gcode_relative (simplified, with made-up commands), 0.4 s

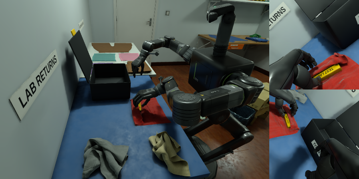R 416 -293 112, -1 0 -100, 85 53 0, 36, tips 15 11 124, 15 82 126, 7 43 74, -10 40 66, -22 39 59. L 458 -25 45, 31 -4 -95, -95 9 -31, 33, tips 15 -23 124, 21 -71 126, 4 -71 125, -13 -72 122, -28 -74 110. Base. Camera 643 629 577, -19 -82 -53, -98 19 5

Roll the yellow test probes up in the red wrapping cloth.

T1 G91 G1 X0.1 Y0.2 Z0.0 A0.0 B0.0 C0.0 S36.7
T2 G91 G1 X-0.5 Y-1.5 Z-5.9 A0.0 B0.0 C0.0 S33.7
T2 M100 (index) -0.1 0.0 -1.2
